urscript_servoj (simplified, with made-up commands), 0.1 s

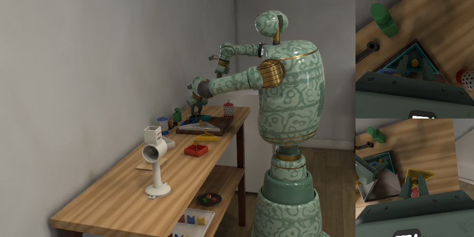R joints 95 66 -81 126 -135 106 26, 447 -281 201, 32 0 -95, 0 -100 0, 17. L joints 82 -2 -91 69 -133 69 5, 541 -130 61, 28 -35 -89, -77 -64 1, 34. Torso joints 343. Base. Camera -183 1963 709, 36 -89 -29, -93 -35 -7
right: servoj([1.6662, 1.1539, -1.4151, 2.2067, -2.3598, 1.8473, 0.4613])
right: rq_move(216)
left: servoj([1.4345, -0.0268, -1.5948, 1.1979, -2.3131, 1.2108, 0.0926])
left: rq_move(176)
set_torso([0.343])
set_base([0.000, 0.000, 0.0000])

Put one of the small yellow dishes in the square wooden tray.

right: rq_move(255)
left: servoj([1.4350, -0.0267, -1.5963, 1.2014, -2.3182, 1.2116, 0.1000])
left: rq_move(151)
set_base([0.000, 0.000, 0.0002])
